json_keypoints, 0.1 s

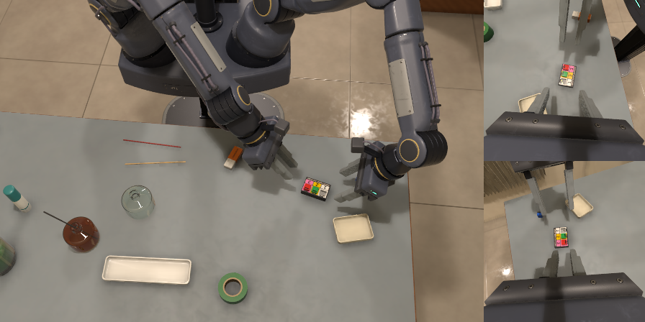R 462 223 76, 21 57 -79, 94 -35 0, 22. L 496 342 68, -10 -52 -85, -97 24 -4, 58. Camera 1016 174 1054, -50 -5 -86, -4 100 -4
{"right": {"points": [437.0, 154.3, 171.0, 442.6, 229.9, 75.6, 482.2, 215.1, 75.6]}, "left": {"points": [508.0, 405.1, 169.6, 458.2, 351.7, 66.7, 534.1, 332.8, 69.5]}}

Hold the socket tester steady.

{"right": {"points": [438.7, 164.9, 159.9, 444.4, 240.7, 64.7, 484.0, 226.0, 64.7]}, "left": {"points": [514.5, 391.7, 161.9, 457.8, 347.7, 58.1, 531.6, 321.5, 58.4]}}
